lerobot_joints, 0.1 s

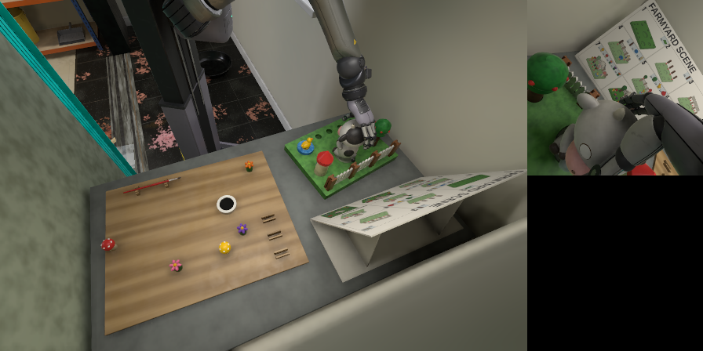R joints 125 -3 -7 90 -64 -22 108, 579 -243 139, 0 1 -100, 65 -76 -1, 81, tips 13 -21 98, 18 99 98, 3 100 99, -10 100 97. Torso joints 827. Base. Camera 387 -808 702, -9 53 -84, 98 19 1
{"j1.pos": 125.2, "j2.pos": -3.2, "j3.pos": -6.8, "j4.pos": 90.3, "j5.pos": -63.8, "j6.pos": -21.5, "j7.pos": 107.7, "grip.pos": 100, "thumb_x.pos": 13.0, "thumb_y.pos": -20.9, "thumb_z.pos": 97.9, "index_x.pos": 17.7, "index_y.pos": 99.3, "index_z.pos": 98.3, "middle_x.pos": 3.4, "middle_y.pos": 99.6, "middle_z.pos": 99.3, "ring_x.pos": -10.5, "ring_y.pos": 100.1, "ring_z.pos": 96.6, "t1.pos": 826.8, "forward.pos": 0.0, "left.pos": 0.0, "turn_left.pos": 0.0}

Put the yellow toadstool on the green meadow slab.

{"j1.pos": 132.4, "j2.pos": 0.1, "j3.pos": -3.7, "j4.pos": 92.3, "j5.pos": -61.0, "j6.pos": -26.6, "j7.pos": 100.4, "grip.pos": 100, "thumb_x.pos": 13.0, "thumb_y.pos": -21.1, "thumb_z.pos": 97.7, "index_x.pos": 17.4, "index_y.pos": 99.4, "index_z.pos": 97.7, "middle_x.pos": 3.5, "middle_y.pos": 99.7, "middle_z.pos": 99.2, "ring_x.pos": -10.4, "ring_y.pos": 99.9, "ring_z.pos": 96.7, "t1.pos": 826.9, "forward.pos": 0.1, "left.pos": 0.1, "turn_left.pos": 0.0}
